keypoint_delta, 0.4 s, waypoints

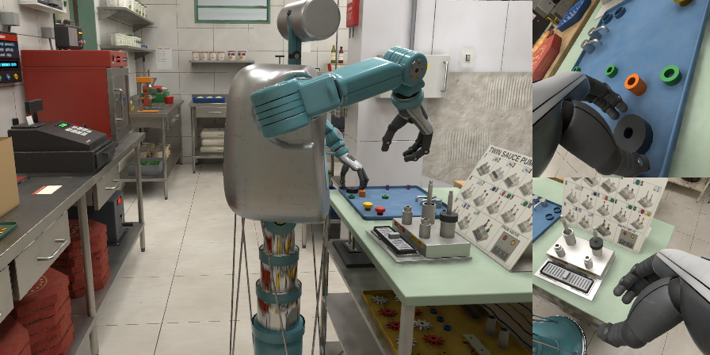R 303 194 1094, -35 83 43, 93 33 14, 40, tips 15 19 125, 21 74 125, 4 74 125. L 361 501 1947, 0 100 0, -84 0 54, 62, tips 15 -8 125, 24 -85 126, 6 -85 125. Base. Camera 529, 0 23 97, 100 0 0

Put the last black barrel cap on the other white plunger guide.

R500500500504502500496499499t500500500i500499500m500500499 L500508500505499497497499502t500499500i500501500m500501500 B500500500
